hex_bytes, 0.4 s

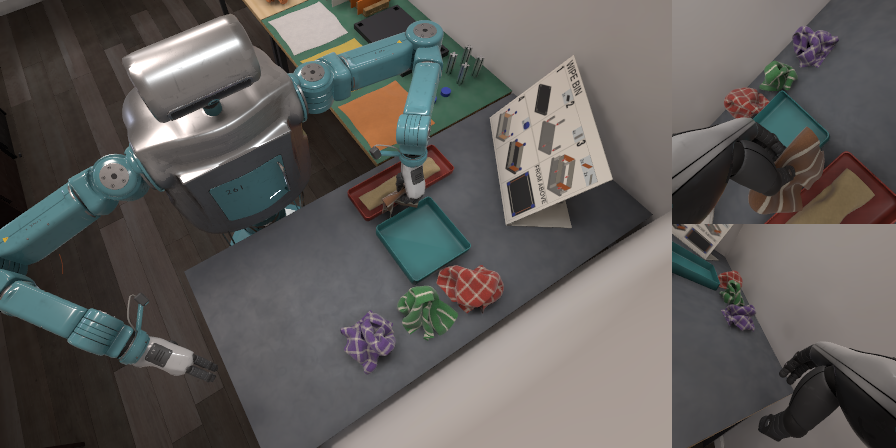R -344 849 77, 16 98 -7, 90 -18 -39, 59, tips 15 10 124, 21 84 125, 4 84 125. L 135 863 521, -21 91 36, -46 -42 79, 0, tips 16 -45 121, 21 -59 124, 4 -59 124. Base. Camera 1781, -4 90 44, 100 5 0

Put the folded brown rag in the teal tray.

8008008008008008006178008008008008008008008008007D77428E482E81F7CBFFF800800800800800800800800800800800800
